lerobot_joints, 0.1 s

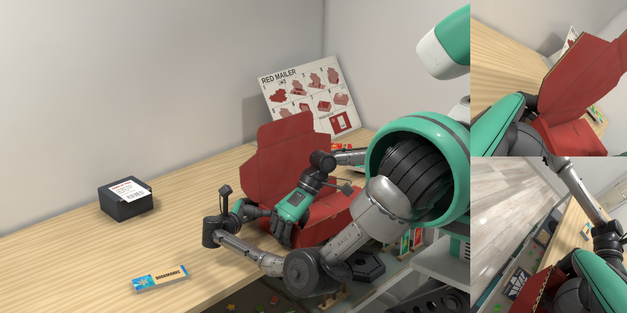R joints 54 18 -73 89 65 -57 -31, 425 102 841, 11 -1 -99, 0 100 -1, 9, tips 14 37 123, 16 60 125, 4 60 125, -12 62 120, -27 63 109. L joints 30 17 -11 61 99 -72 -5, 525 83 885, -38 -90 -20, -93 37 9, 85, tips 27 4 124, 21 -96 125, 4 -96 125, -12 -96 121, -28 -97 106. Torso joints 299. Base. Camera -409 977 1644, 70 -58 -42, -65 -76 -3
{"right_j1.pos": 54.5, "right_j2.pos": 18.5, "right_j3.pos": -72.6, "right_j4.pos": 89.3, "right_j5.pos": 65.2, "right_j6.pos": -56.7, "right_j7.pos": -31.2, "right_grip.pos": 9, "right_thumb_x.pos": 13.8, "right_thumb_y.pos": 36.6, "right_thumb_z.pos": 123.1, "right_index_x.pos": 16.3, "right_index_y.pos": 60.2, "right_index_z.pos": 124.9, "right_middle_x.pos": 4.0, "right_middle_y.pos": 60.4, "right_middle_z.pos": 124.9, "right_ring_x.pos": -12.4, "right_ring_y.pos": 62.5, "right_ring_z.pos": 119.9, "right_little_x.pos": -26.8, "right_little_y.pos": 62.8, "right_little_z.pos": 109.1, "left_j1.pos": 29.7, "left_j2.pos": 16.5, "left_j3.pos": -11.3, "left_j4.pos": 60.7, "left_j5.pos": 98.5, "left_j6.pos": -72.5, "left_j7.pos": -5.1, "left_grip.pos": 88, "left_thumb_x.pos": 27.2, "left_thumb_y.pos": 3.9, "left_thumb_z.pos": 124.4, "left_index_x.pos": 20.8, "left_index_y.pos": -96.0, "left_index_z.pos": 125.4, "left_middle_x.pos": 4.1, "left_middle_y.pos": -96.2, "left_middle_z.pos": 124.8, "left_ring_x.pos": -12.4, "left_ring_y.pos": -95.9, "left_ring_z.pos": 121.3, "left_little_x.pos": -27.5, "left_little_y.pos": -96.5, "left_little_z.pos": 106.4, "t1.pos": 298.9, "forward.pos": 0.0, "left.pos": 0.0, "turn_left.pos": 0.0}

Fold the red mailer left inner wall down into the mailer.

{"right_j1.pos": 54.5, "right_j2.pos": 18.3, "right_j3.pos": -72.7, "right_j4.pos": 89.2, "right_j5.pos": 65.2, "right_j6.pos": -56.7, "right_j7.pos": -31.2, "right_grip.pos": 21, "right_thumb_x.pos": 14.8, "right_thumb_y.pos": 26.6, "right_thumb_z.pos": 123.1, "right_index_x.pos": 17.3, "right_index_y.pos": 68.2, "right_index_z.pos": 124.9, "right_middle_x.pos": 4.0, "right_middle_y.pos": 68.4, "right_middle_z.pos": 124.9, "right_ring_x.pos": -12.4, "right_ring_y.pos": 71.5, "right_ring_z.pos": 120.9, "right_little_x.pos": -26.8, "right_little_y.pos": 70.8, "right_little_z.pos": 109.1, "left_j1.pos": 29.5, "left_j2.pos": 16.3, "left_j3.pos": -11.2, "left_j4.pos": 60.0, "left_j5.pos": 98.5, "left_j6.pos": -72.3, "left_j7.pos": -6.5, "left_grip.pos": 84, "left_thumb_x.pos": 9.2, "left_thumb_y.pos": -0.1, "left_thumb_z.pos": 124.4, "left_index_x.pos": 20.8, "left_index_y.pos": -96.0, "left_index_z.pos": 125.4, "left_middle_x.pos": 4.1, "left_middle_y.pos": -96.1, "left_middle_z.pos": 124.9, "left_ring_x.pos": -12.4, "left_ring_y.pos": -96.1, "left_ring_z.pos": 121.3, "left_little_x.pos": -27.5, "left_little_y.pos": -97.1, "left_little_z.pos": 106.0, "t1.pos": 298.6, "forward.pos": 0.0, "left.pos": 0.0, "turn_left.pos": 0.0}
